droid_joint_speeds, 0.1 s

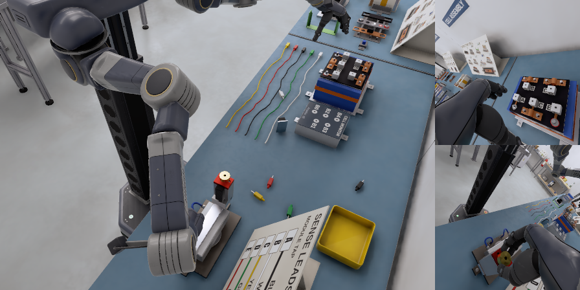R joints 7 99 118 45 -112 -114 -172, 487 -370 172, 0 0 -100, -58 81 0, 22, tips 15 28 124, 24 65 125, 6 65 125, -10 43 56, -22 41 51. L joints 85 69 -64 104 39 -94 55, 441 510 231, 8 1 -100, -59 -81 -6, 96, tips 15 12 123, 21 -106 124, 4 -106 125, -13 -107 122, -28 -104 102. Torso joints 638. Base. Camera 754 -587 902, -38 52 -76, 81 59 -1

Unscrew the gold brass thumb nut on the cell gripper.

[0.05, 0.08, 0.02, 0.27, 0.32, 0.13, 0.55, 0.72, 0.001, -0.018, 0.000, 0.001, 0.018, -0.001, 0.000, 0.016, 0.001, 0.000, 0.000, 0.000, 0.000, 0.000, 0.000, 0.00, 0.00, 0.00, 0.01, 0.00, 0.00, 0.00, 0.00, 0.000, 0.000, 0.000, 0.000, 0.000, 0.000, 0.000, 0.000, 0.000, 0.000, 0.000, 0.000, 0.000, 0.000, 0.000, 0.001, 0.000, 0.000, 0.00]
